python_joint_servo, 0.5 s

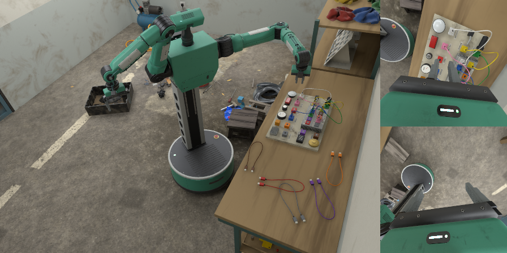R joints 153 -10 103 123 32 64 89, 261 -538 420, 0 0 -100, 0 -100 0, 110. L joints 105 82 -102 103 87 -102 155, 466 563 242, -14 14 -98, 71 71 0, 24. Torso joints 682. Base. Camera 1701 -652 1471, -69 24 -68, 43 89 -12
right.servo_j([2.666, -0.171, 1.791, 2.146, 0.562, 1.121, 1.551])
right.gripper.move(0.110)
left.servo_j([1.826, 1.437, -1.785, 1.804, 1.527, -1.783, 2.712])
left.gripper.move(0.024)
torso.move(0.682)
base.move(0.000, 0.000, 0.000)

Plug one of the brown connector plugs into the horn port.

right.servo_j([2.666, -0.175, 1.792, 2.148, 0.562, 1.122, 1.552])
left.servo_j([1.825, 1.436, -1.785, 1.799, 1.527, -1.783, 2.708])
base.move(0.064, -0.104, 0.118)
